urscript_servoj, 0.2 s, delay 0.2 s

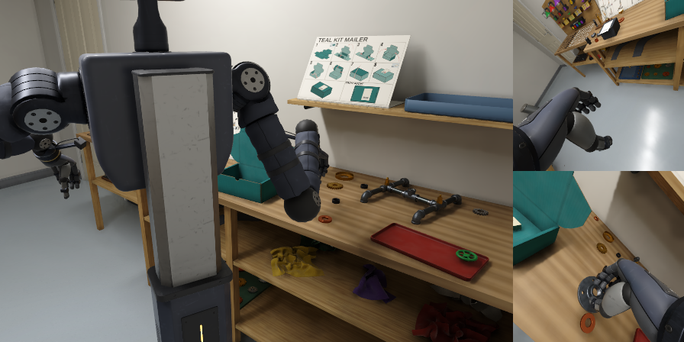R joints -27 14 55 127 21 -83 19, 242 -561 921, 0 1 -100, 58 -81 0, 23, tips 15 29 124, 21 67 125, 4 66 125, -13 62 122, -27 63 109. L joints 35 66 -56 131 39 -61 45, 435 216 953, 0 0 -100, -94 35 0, 61, tips 15 -9 125, 21 -85 125, 4 -85 125, -13 -86 122, -27 -88 109. Torso joints 775. Base. Camera -782 169 1381, 84 -42 -33, -45 -89 -1
servoj([-0.4630, 0.2466, 0.9628, 2.2199, 0.3733, -1.4468, 0.3278]) # right
rq_move(195) # right
set_thumb([0.015, 0.029, 0.124]) # right
set_index([0.021, 0.067, 0.125]) # right
set_middle([0.004, 0.066, 0.125]) # right
set_ring([-0.013, 0.062, 0.122]) # right
set_little([-0.027, 0.063, 0.109]) # right
servoj([0.6168, 1.1589, -0.9811, 2.2801, 0.6797, -1.0611, 0.7804]) # left
rq_move(92) # left
set_thumb([0.015, -0.009, 0.125]) # left
set_index([0.021, -0.085, 0.125]) # left
set_middle([0.004, -0.085, 0.125]) # left
set_ring([-0.013, -0.086, 0.122]) # left
set_little([-0.027, -0.088, 0.109]) # left
set_torso([0.775])
set_base([0.000, 0.000, 0.0000])

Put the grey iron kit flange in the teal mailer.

servoj([-0.2456, 0.3093, 0.6781, 2.1881, 0.1549, -1.5592, 0.4593]) # right
rq_move(233) # right
set_thumb([0.017, 0.046, 0.118]) # right
set_index([0.020, 0.055, 0.122]) # right
set_middle([0.004, 0.060, 0.123]) # right
set_ring([-0.013, 0.061, 0.122]) # right
set_little([-0.027, 0.064, 0.109]) # right
servoj([0.6162, 1.1599, -0.9810, 2.2798, 0.6805, -1.0595, 0.7800]) # left
set_thumb([0.015, -0.008, 0.125]) # left
set_index([0.021, -0.086, 0.125]) # left
set_little([-0.028, -0.088, 0.110]) # left
set_base([0.000, 0.000, -0.0001])
